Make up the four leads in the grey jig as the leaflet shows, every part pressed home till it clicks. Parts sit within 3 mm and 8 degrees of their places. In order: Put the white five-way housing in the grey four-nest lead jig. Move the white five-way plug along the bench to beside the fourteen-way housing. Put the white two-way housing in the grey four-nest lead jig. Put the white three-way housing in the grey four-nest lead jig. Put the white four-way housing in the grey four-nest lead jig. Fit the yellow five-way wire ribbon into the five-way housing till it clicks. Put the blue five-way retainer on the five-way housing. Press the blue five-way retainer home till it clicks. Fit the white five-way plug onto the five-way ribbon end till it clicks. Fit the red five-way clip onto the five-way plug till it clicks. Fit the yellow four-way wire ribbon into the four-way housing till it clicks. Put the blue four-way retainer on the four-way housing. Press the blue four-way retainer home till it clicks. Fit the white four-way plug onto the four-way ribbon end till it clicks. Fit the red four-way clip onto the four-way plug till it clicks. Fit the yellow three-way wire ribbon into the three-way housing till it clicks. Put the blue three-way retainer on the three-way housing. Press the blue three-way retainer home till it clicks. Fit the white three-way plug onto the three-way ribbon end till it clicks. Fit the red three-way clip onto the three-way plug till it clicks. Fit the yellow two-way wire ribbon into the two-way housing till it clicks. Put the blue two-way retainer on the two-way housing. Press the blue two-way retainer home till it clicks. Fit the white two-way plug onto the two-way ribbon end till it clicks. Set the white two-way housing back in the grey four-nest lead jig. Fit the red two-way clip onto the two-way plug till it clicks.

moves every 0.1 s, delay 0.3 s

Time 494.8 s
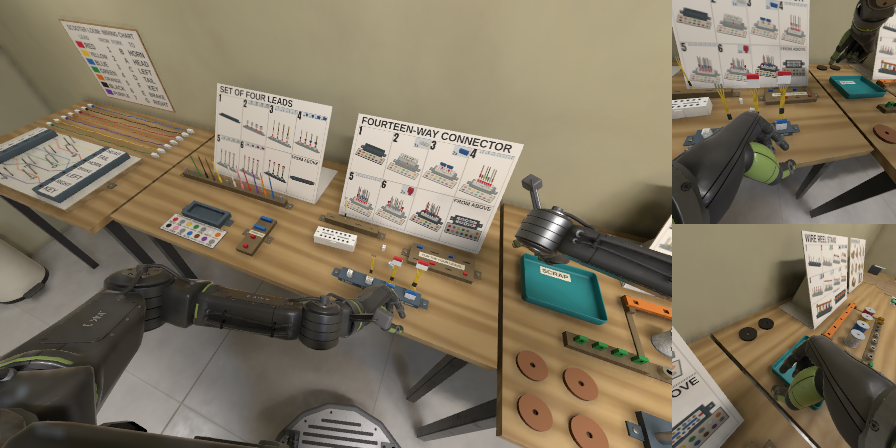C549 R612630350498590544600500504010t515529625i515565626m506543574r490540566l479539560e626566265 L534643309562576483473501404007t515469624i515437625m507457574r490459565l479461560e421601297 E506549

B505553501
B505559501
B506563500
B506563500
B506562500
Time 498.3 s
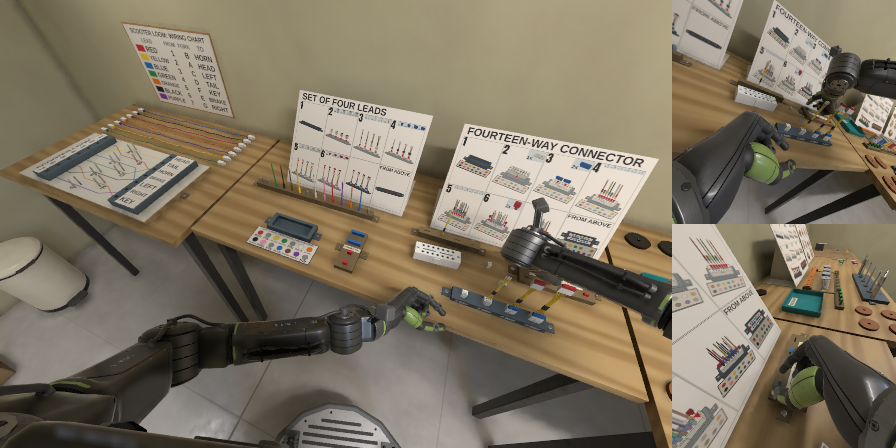C549 R628647346521582553593500463010t515529625i515565626m506543574r490540566l479539560e621579266 L557645308589538475472501404007t515469624i515437625m507457574r490459565l479461560e433621282 E506549

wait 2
R498502500
R497506502500499501500
R498509501
R499508500
R499505499
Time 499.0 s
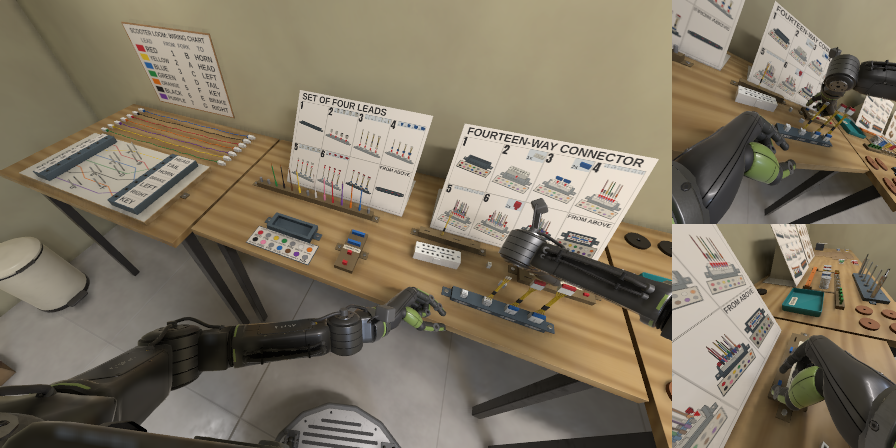C549 R628649347520582553593500463010t515529625i515565626m506543574r490540566l479539560e621579267 L557645308589538475473501404007t515469624i515437625m507457574r490459565l479461560e433621281 E506549

R499502499
R499501499
hold
Rt499500500
hold
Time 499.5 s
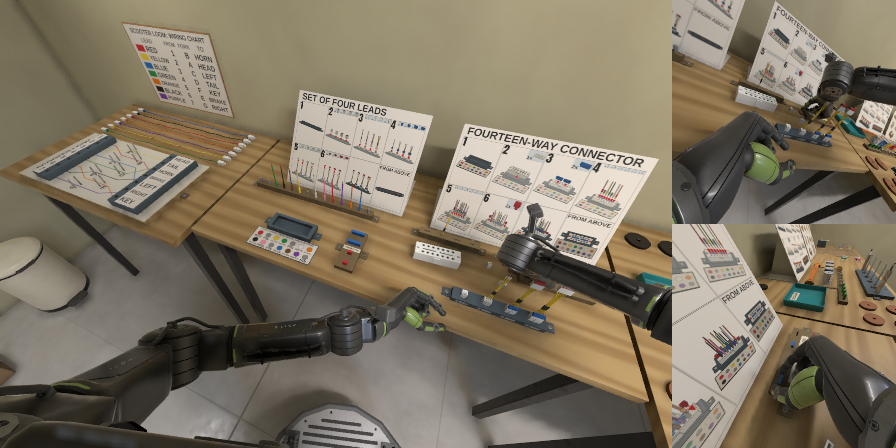C549 R628652347520582553593501464010t516529625i515565626m506543574r490540566l479539560e620581267 L557645308589538475473501404007t515469624i515437625m507457574r490459565l479461560e433621281 E506549

Rt499506500i500494500
hold
Rt499506500i500494500
Rt499502499i500497499
Rt499506498i501493498m500500499r500500499l500500499
Rt500510496i502489496m500500497r500500497l500500497
Rt500512496
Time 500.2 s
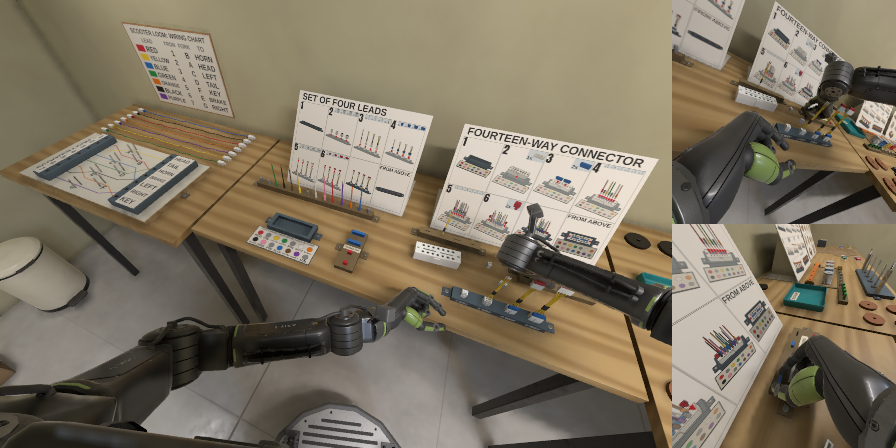C549 R628652347520582553593501464005t516532625i515561626m506543574r490540566l479539560e620581267 L557645308589538475473501404007t515469624i515437625m507457574r490459565l479461560e434621282 E506549

Rm500500497r500500497l501500497
Rt500511497m500500497r500500497l501500497
Rm500500497r500500497
hold
Rm500500497r500500497l500500498
